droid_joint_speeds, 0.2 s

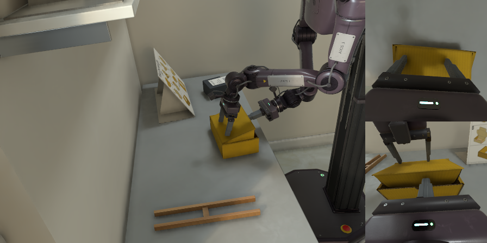R joints 0 11 -84 65 65 -3 34, 364 16 88, 94 22 -28, 23 -97 0, 0. L joints 2 -4 -28 83 39 -70 2, 472 86 102, 25 6 -97, 22 -98 0, 100. Torso joints 887. Base. Camera 474 1177 850, 13 -83 -54, -99 -7 -13

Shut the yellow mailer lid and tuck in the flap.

[-0.04, -0.01, -0.01, -0.01, 0.05, 0.03, 0.00, 1.00, 0.01, -0.01, 0.01, -0.02, -0.01, 0.02, 0.00, 0.09, 0.000, 0.000, 0.000, 0.00]
